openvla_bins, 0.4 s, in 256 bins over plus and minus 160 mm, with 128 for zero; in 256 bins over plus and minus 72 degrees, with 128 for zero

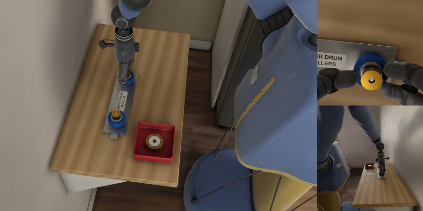R -122 -120 1206, -6 58 81, 7 -81 59, 33, tips 0 -28 158, 15 27 160, -15 27 160. Base. Camera 968, 6 -58 -81

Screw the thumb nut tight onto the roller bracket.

129 128 129 132 86 69 56 128 128 128 128 128 128 128 128 128 128 128 128
